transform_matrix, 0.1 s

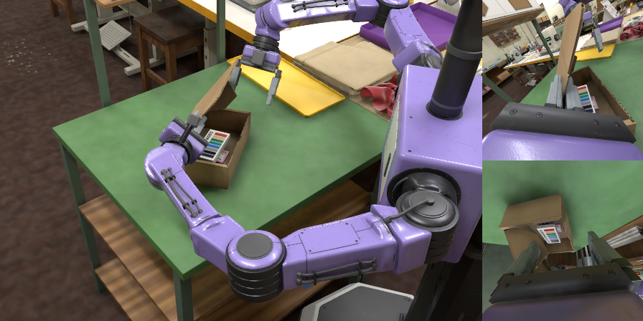R 486 -223 135, 11 57 -81, -99 6 -9, 94. L 569 -40 163, 0 -100 -9, -82 5 -57, 9. Base. Camera 226 894 884, 18 -74 -65, -96 -26 3
right matrix: 0.001 -0.994 0.107 0.486 -0.817 0.061 0.573 -0.223 -0.576 -0.087 -0.813 0.135; gripper: 0.094
left matrix: -0.568 -0.823 0.004 0.569 -0.076 0.048 -0.996 -0.040 0.819 -0.566 -0.090 0.163; gripper: 0.009
base: 0.000 0.000 0.000

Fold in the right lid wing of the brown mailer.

right matrix: 0.003 -0.991 0.134 0.478 -0.819 0.074 0.569 -0.223 -0.574 -0.111 -0.811 0.116
left matrix: -0.714 -0.700 0.012 0.555 -0.070 0.055 -0.996 -0.040 0.697 -0.712 -0.088 0.145; gripper: 0.000
